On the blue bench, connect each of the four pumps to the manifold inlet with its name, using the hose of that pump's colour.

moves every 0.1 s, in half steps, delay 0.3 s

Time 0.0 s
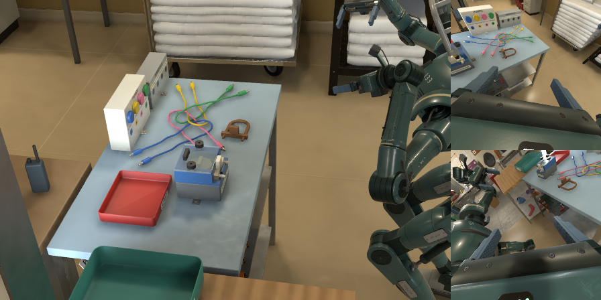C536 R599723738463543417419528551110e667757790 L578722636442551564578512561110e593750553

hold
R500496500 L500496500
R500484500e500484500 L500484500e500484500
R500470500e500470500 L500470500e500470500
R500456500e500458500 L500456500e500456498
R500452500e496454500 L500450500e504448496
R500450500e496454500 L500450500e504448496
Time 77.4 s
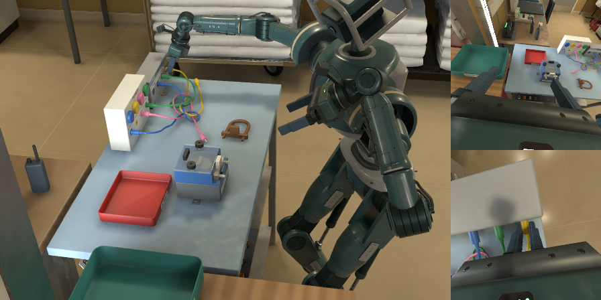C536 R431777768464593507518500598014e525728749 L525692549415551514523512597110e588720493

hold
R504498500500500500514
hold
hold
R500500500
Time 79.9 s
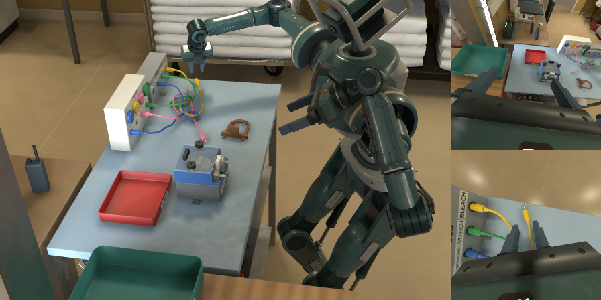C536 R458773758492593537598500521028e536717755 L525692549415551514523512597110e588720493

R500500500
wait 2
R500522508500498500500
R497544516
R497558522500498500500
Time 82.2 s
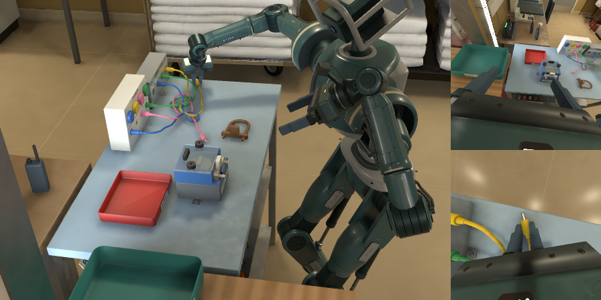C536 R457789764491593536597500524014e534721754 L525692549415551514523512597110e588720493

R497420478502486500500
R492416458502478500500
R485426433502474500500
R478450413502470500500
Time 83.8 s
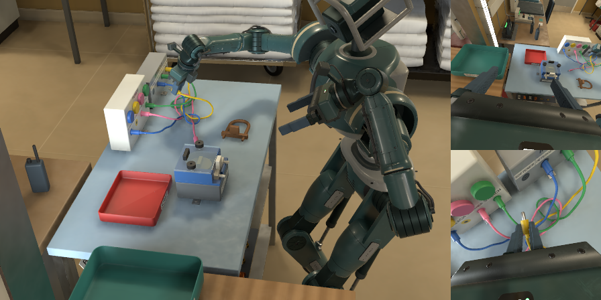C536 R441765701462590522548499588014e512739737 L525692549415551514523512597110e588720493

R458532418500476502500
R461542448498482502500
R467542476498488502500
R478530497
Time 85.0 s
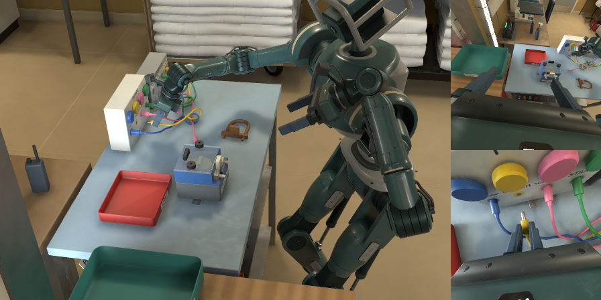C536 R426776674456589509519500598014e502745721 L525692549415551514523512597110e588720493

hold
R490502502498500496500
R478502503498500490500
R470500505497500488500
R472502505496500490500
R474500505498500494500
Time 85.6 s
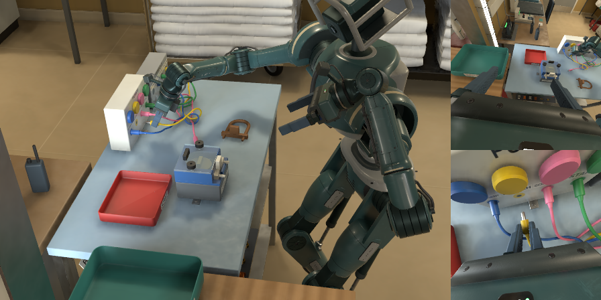C536 R424776675459591508519500598014e501745720 L525692549415551514523512597110e588720493

R478500503
R480498503
R484500503
R482500503
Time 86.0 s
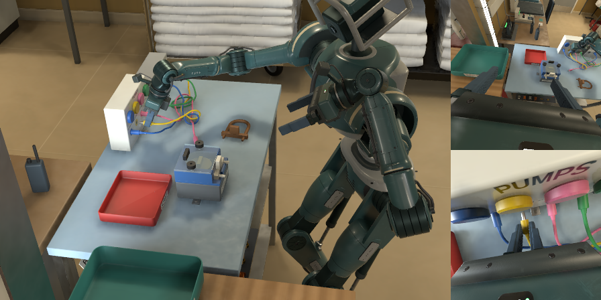C536 R419776676464593507519500598014e498743715 L525692549415551514523512597110e588720493

R478500503
R474500505
R468500506
R466500506
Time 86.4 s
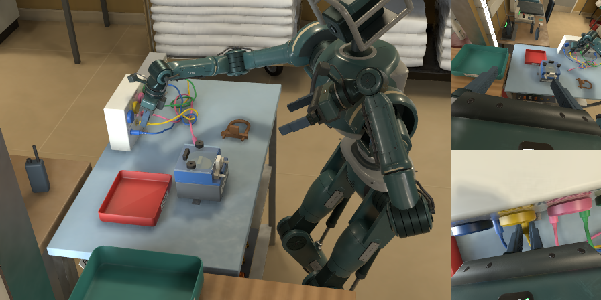C536 R416776676465593507519500598014e496742713 L525691549415551514523512597110e588720493

R462502508
R460502508
hold
R478500505
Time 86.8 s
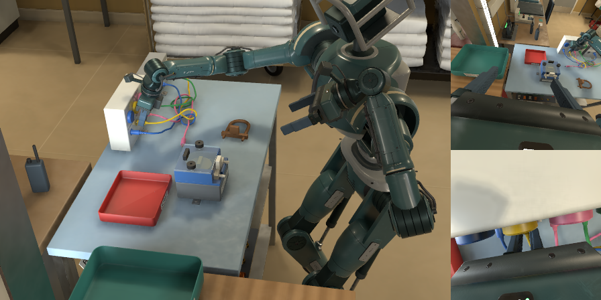C536 R414776677467594507519499598014e494741710 L526691549415550514523512597110e588720493

R490500502
R498500500
R504498498
R506498498
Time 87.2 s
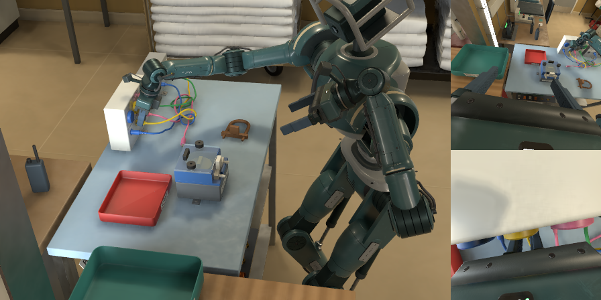C536 R414776677466594507519499598014e495741711 L525692549415551514523512597110e588720493

hold
hold
R502498500
hold
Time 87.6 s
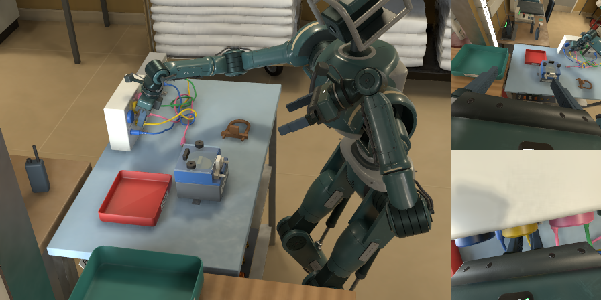C536 R414776677464593507519500598014e495742713 L525692549415551514523512597110e588720493

hold
hold
R500500500
hold
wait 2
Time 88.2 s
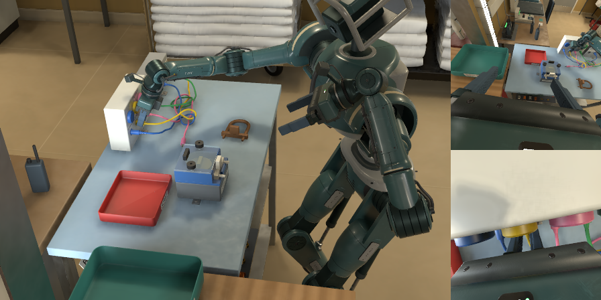C536 R414776677464593507519500598014e496742713 L525692549415551514523512597110e588720493

R502500500500500500514
hold
R500500500
hold
hold
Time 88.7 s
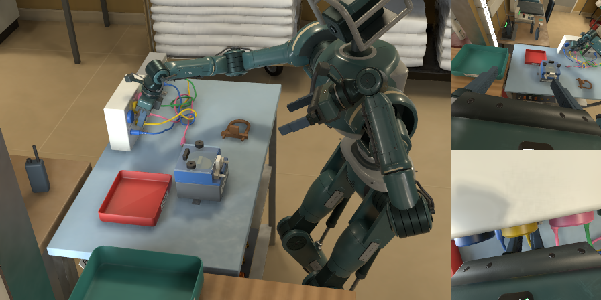C536 R414776677464593507519500598025e496742713 L525692549415551514523512597110e588720493

R510490498
R524474495
R536464494500488500500
R544460492500468500500
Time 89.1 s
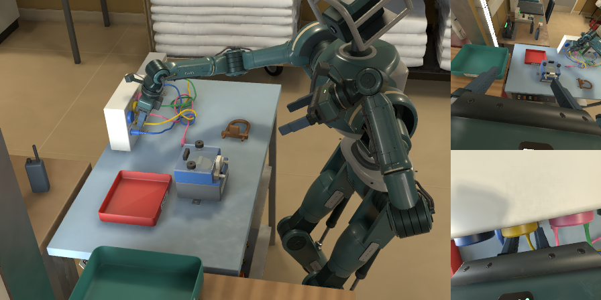C536 R414776677464593507519500598028e496742713 L525692549415551514523512597110e588720493

R548466492500448500500
R548474494500432500500
R546482496500424500500
R546486498500422498500
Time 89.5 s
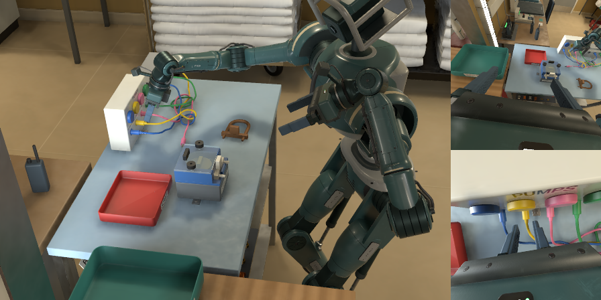C536 R423768675462593499498500600028e499740721 L525692549415551514523512597110e588720493

R546492498500422498500
R546496500500422500500
R546502502500420500500
R548504502500420498500
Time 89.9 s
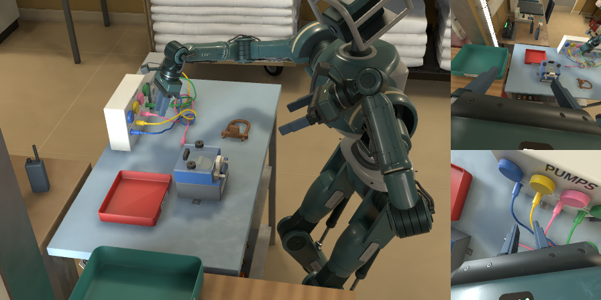C536 R433765674469593480445500583028e506738730 L525692549415551514523512597110e588720493

R548510502500424498500
R546518500500426500500
R538524498500436500500
R526528493500450500500
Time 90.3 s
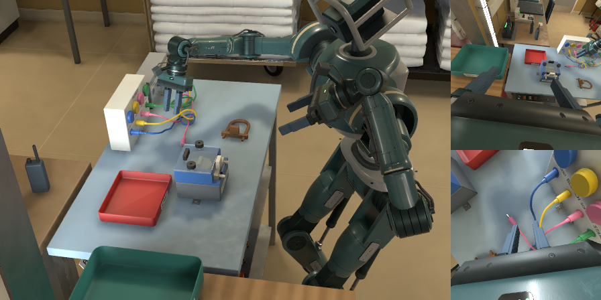C536 R443766675485593466408500540028e510736735 L525692549415551514523512597110e588720493

R516526491500466500500
R506520492500482500500
R502512496500492500500
R500508498
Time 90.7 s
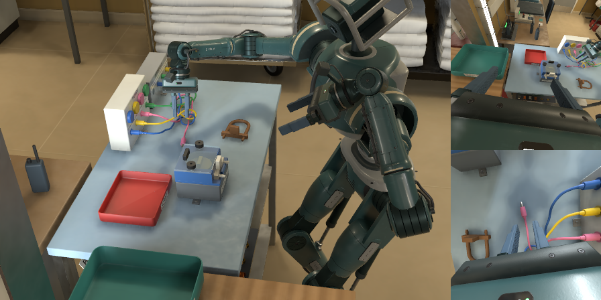C536 R449771673499593463400500503028e510738735 L525692549415551514523512597110e588720493

hold
hold
hold
hold
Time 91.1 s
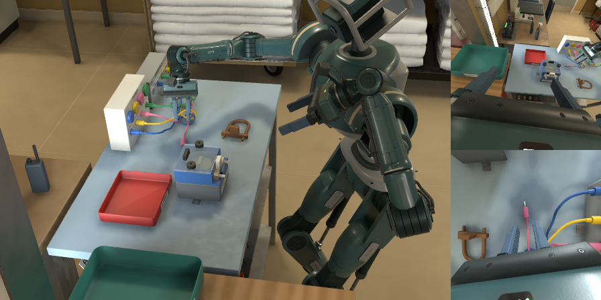C536 R449773673500593463400500499028e510739735 L525692549415551514523512597110e588720493

hold
hold
R502500500
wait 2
R500504498
R500522490500504500500
R501542480500510500500
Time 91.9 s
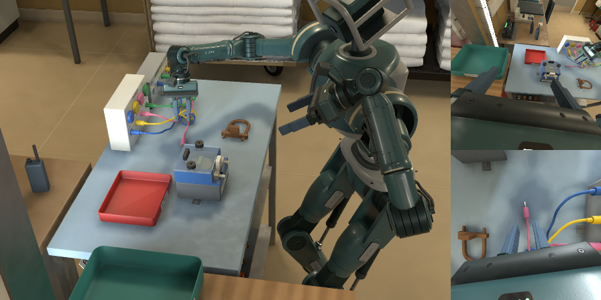C536 R450773673500593463400500499028e510738735 L525692549415551514523512597110e588720493

R501556472500510500500
R499558470500508500500
R499548478
R499534486
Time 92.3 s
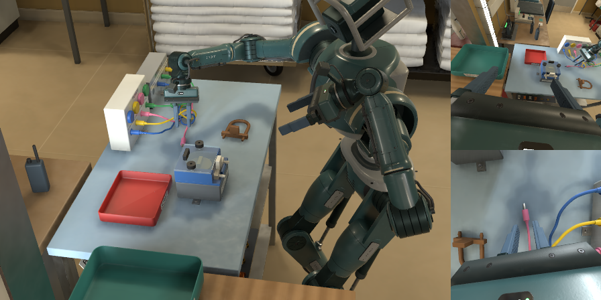C536 R450781669498593463400500504028e511742734 L525692549415551514523512597110e588720493

R500520492
R500510496
R500506498
hold
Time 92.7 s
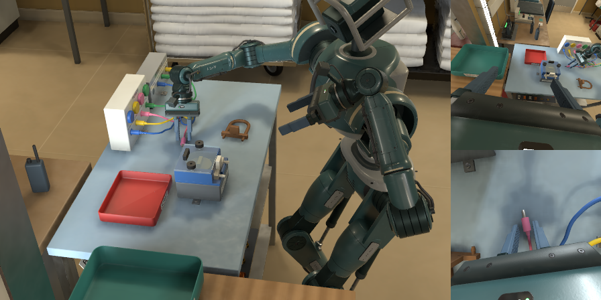C536 R450789666498593464400500506028e510745732 L525692549415551514523512597110e588720493

hold
hold
R500500500500500500472
hold
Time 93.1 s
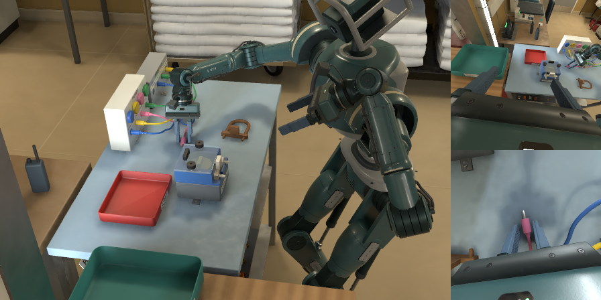C536 R450789665497593464400500506028e510745731 L525692549415551514523512597110e588720493

hold
hold
hold
hold
R500488500
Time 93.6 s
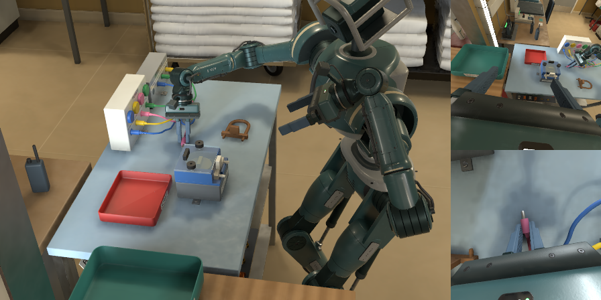C536 R450789665497593464400500506015e510745731 L525692549415551514523512597110e588720493

R500468504
R500442508500510500500
R497422514500526500500
R494414532498546500500
R491416556496562500500
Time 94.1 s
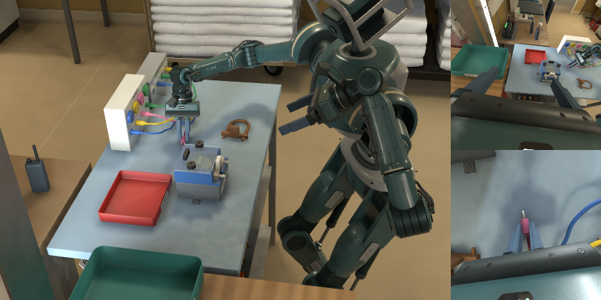C536 R450785666497593464400500507014e510743732 L525692549415551514523512597110e588720493

R488432580496574500500
R485458595498580502500
R487482605498584502500
R487494609498584502500
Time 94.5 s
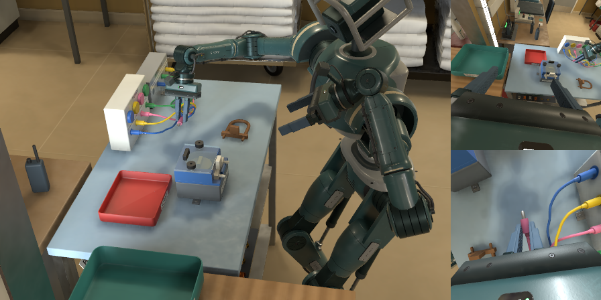C536 R448767674483592465410500543014e515735741 L525692549415551514523512597110e588720493

R486500611498584504500
R484502613500584504500
R482512611500580504500
R475528605500572502500
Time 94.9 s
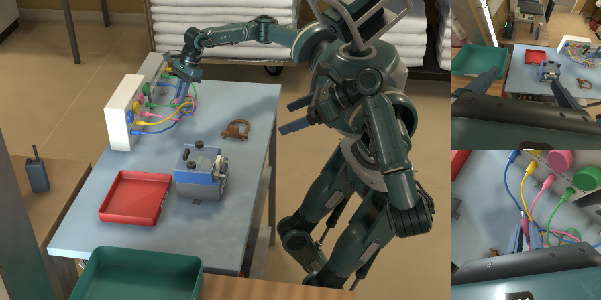C536 R445764697464591480450500587014e528725751 L525692549415551514523512597110e588720493

R470542583502558502500
R469548551502540502500
R475542525502524502500
R484528509
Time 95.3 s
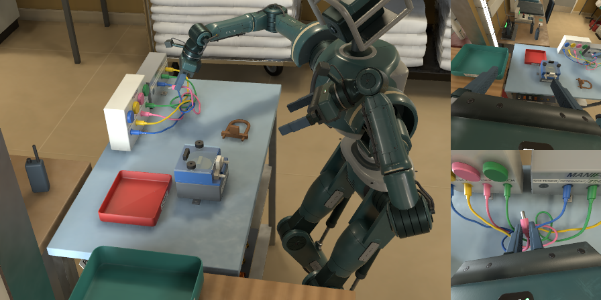C536 R441767720457590502504500600014e531722753 L525692549415551514523512597110e588720493

R492514504500502500500
R496508502
R498504500500500500500
R498502500
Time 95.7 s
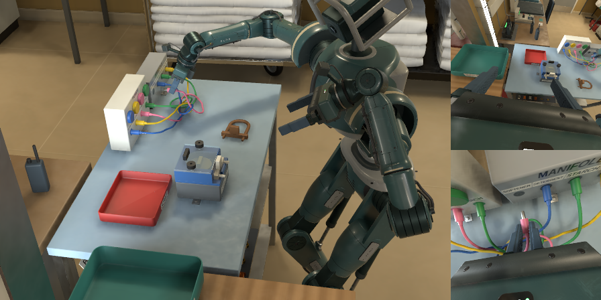C536 R436775725457590509519499598014e529726751 L525692549415551514523512597110e588720493

hold
R500500500
hold
hold
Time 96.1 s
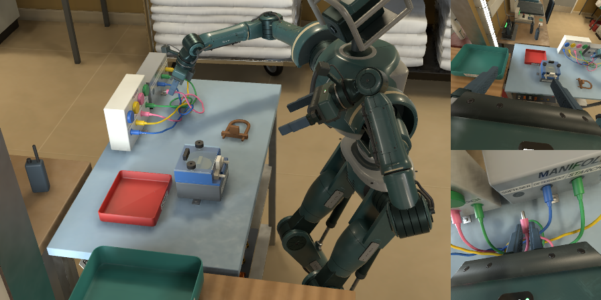C536 R436776725457590509519500598014e528727751 L525692549415551514523512597110e588720493

hold
R482502503
R466504506
R462504506
R468502506
R476500505
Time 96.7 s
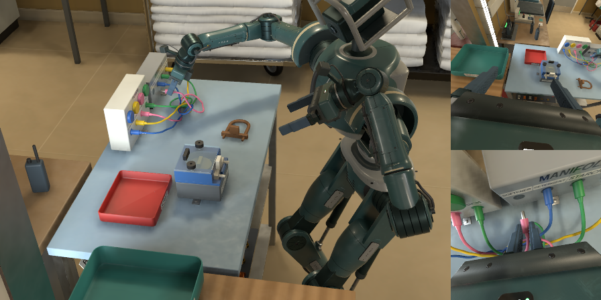C536 R432776725457590509519500598014e526730749 L525692549415551514523512597110e588720493

R482500503
R482500503
R480500505
R474500505
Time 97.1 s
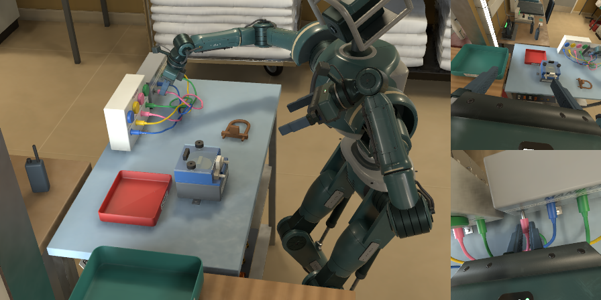C536 R427776726457590509519500598014e522733746 L525692549415551514523512597110e588720493

R470500507
R468502506
R464502508
R468502506
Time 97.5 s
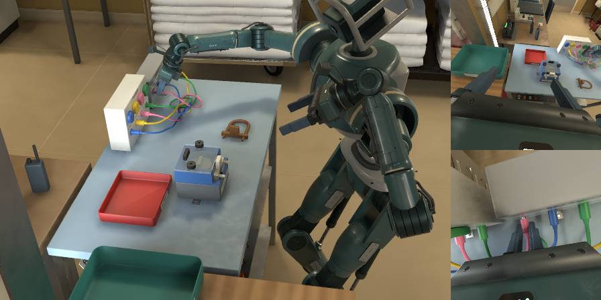C536 R424776727459591509519499598014e518734743 L526691549415550514523512597110e588720493

hold
R478502505
R490500504
R498500502
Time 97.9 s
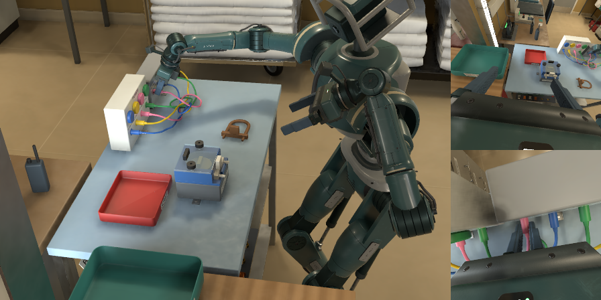C536 R424776727461591509519499598014e517735742 L526691549415550514523512597110e588720493

R504500498
R504498498
R504498498500498502500
hold
